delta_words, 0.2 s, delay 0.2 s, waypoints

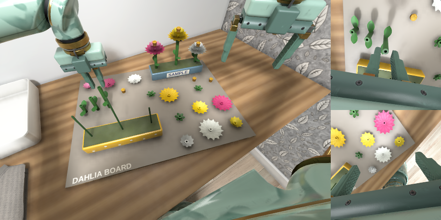R 206 195 293, 0 100 -1, 97 -1 -24, 110. L -222 310 332, 0 100 0, 97 0 26, 20. Base. Head -24 54. Camera 1226, 0 81 59, 100 0 0

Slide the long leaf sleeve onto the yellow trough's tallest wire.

R down 1 away 1 ccw 1 L left 1 down 27 tipright 1 close 3 B500500500 E501500
